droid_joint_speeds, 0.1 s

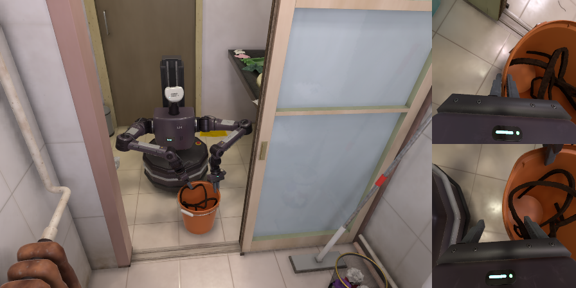R joints 102 20 -105 108 -52 10 -106, 398 82 260, -4 40 -91, 96 28 8, 88. L joints 114 64 -123 124 -64 -18 -7, 471 264 243, 39 4 -92, 42 -90 14, 11. Torso joints 30. Camera 1818 22 1556, -82 13 -56, 13 99 4

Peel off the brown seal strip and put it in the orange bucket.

[-0.05, 0.45, 0.14, 0.21, 0.15, 0.19, -0.02, 0.16, 0.00, 0.00, 0.00, 0.00, 0.00, 0.00, 0.00, 1.00, 0.000]
